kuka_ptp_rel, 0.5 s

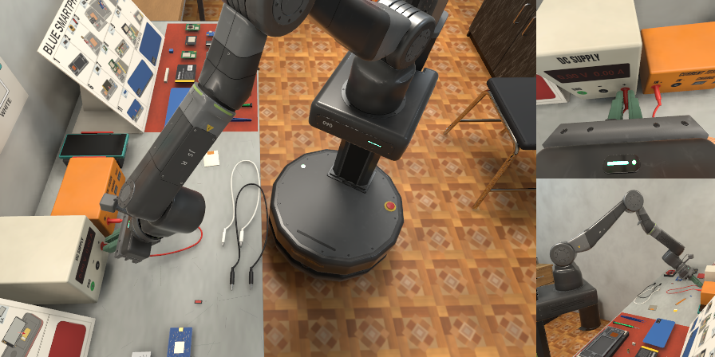R joints 20 65 64 109 -30 -83, 697 -323 52, 38 -64 -67, -86 -51 0, 8. Torso joints 488. Base. Camera 799 92 751, -49 -26 -83, -49 87 2

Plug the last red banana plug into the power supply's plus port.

PTP_REL {A1 0.25, A2 0.21, A3 -0.45, A4 0.41, A5 0.09, A6 -0.65}
GRIP(0.0)
SET_base({forward -0.2, left 0.2, turn_left 0.02})
